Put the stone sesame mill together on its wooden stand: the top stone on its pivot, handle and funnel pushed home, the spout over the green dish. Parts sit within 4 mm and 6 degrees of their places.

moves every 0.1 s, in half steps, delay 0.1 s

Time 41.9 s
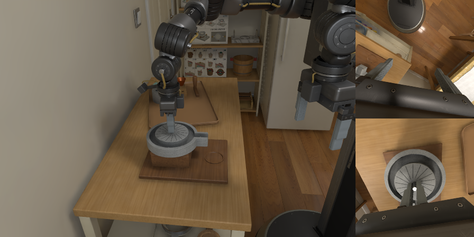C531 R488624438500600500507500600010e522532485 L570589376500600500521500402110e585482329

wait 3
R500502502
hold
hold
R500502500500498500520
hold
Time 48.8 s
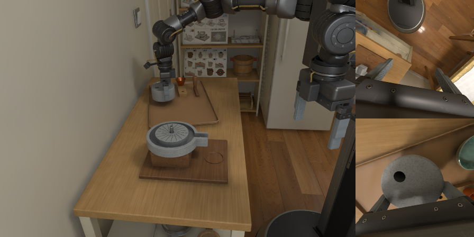C531 R481641544501600500497500600108e535542554 L570589376500600499521499402110e586482329

R511456382500470502500e480468464 Le500500500
R509454380498470502500e479468458
R513452382498470500500e476470450
R513452378498470500500e476468444
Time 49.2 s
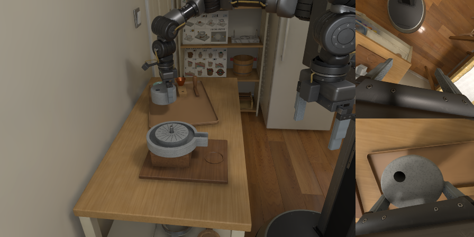C531 R483633520500600501476499597108e531536547 L570589376500600500521499402110e586482329

R513452378498470502500e475470436
R513456378498470502500e476474432
R511454380498472502500e478472426
R511452380498470502500e479472418
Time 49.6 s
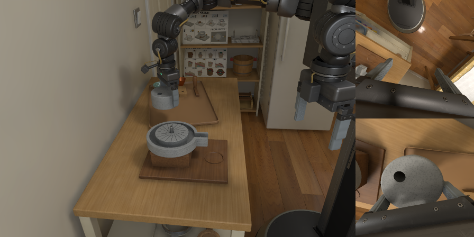C531 R486625496501600500457500590108e526531535 L570589376500600500521500402110e586482329

R513454384498470502500e483472417
R513452380498470502500e486474413
R513452380498472502500e490474409
R513456384498472502500e496474408
